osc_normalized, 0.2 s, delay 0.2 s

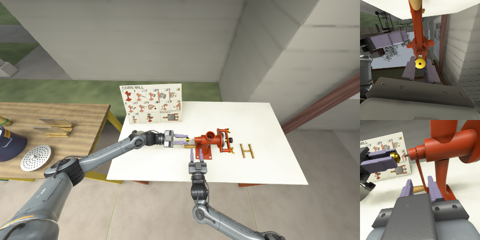R 462 -30 128, 97 21 -9, 21 -98 0, 41. L 497 42 189, 20 -98 -1, 94 19 29, 26. Base. Camera 227 15 831, 52 12 -85, 22 -98 0

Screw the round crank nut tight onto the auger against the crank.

[0.019, 0.004, 0.000, -0.003, 0.014, -0.001, 0.14, 0.000, 0.000, 0.000, 0.000, 0.000, 0.000, 0.99, 0.000, 0.000, 0.000]
